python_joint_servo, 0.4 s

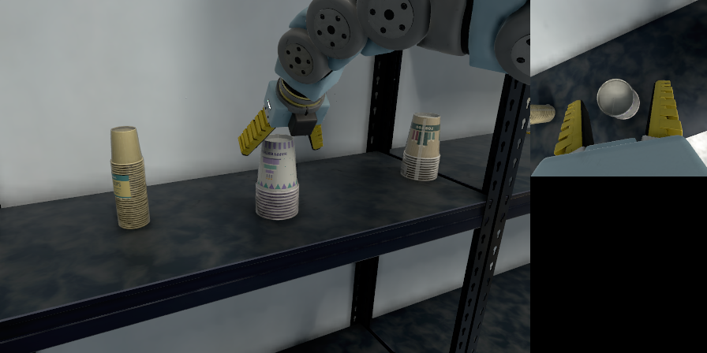R joints -20 0 20 25 17 -22 38, 681 -27 119, 64 -9 -76, -14 -99 0, 92. Torso joints 326. Camera 80 273 316, 85 -39 -35, -41 -91 0
arm.servo_j([-0.344, 0.005, 0.353, 0.433, 0.304, -0.377, 0.659])
arm.gripper.move(0.092)
torso.move(0.326)

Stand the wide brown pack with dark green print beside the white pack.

arm.servo_j([-0.150, 0.016, 0.374, 0.489, 0.338, -0.454, 0.715])
